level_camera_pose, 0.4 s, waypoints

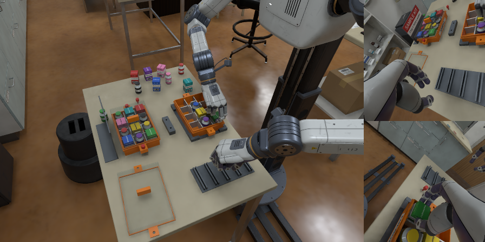R 142 694 694, 1 100 -4, 42 -4 -91, 30, tips 15 24 124, 24 70 125, 6 69 125, -10 43 56, -22 42 51. L 137 608 402, 0 100 0, 93 0 -37, 23, tips 15 -28 124, 24 -66 126, 6 -66 125, -10 -41 66, -21 -39 59. Base. Camera 761, 0 72 69, 100 0 0
R535673424501600496542496409030t500500500i500500500m500500500r500500500l500500500 L534652351500600500593500463023t500500500i500500500m500500500r500500500l500500500 B500500500

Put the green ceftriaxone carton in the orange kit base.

R535674424501600496542496409015t501507499i499496500m500497499r500499500l501499501 L535652351500600500593500462022l500500499
